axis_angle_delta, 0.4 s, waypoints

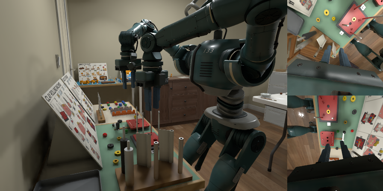R 452 -58 237, 0 -1 -100, 96 27 -1, 33. L 428 185 202, 0 0 -100, -90 -43 0, 26. Base. Camera 633 746 372, -29 -93 -22, -95 30 -1

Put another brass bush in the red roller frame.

right position: 5.7 4.4 -6.7; rotation: 0.02 -0.03 -1.00 30.3
left position: 1.5 10.2 1.4; rotation: 0.02 0.00 1.00 19.0
base: 0.0 0.0 0.0
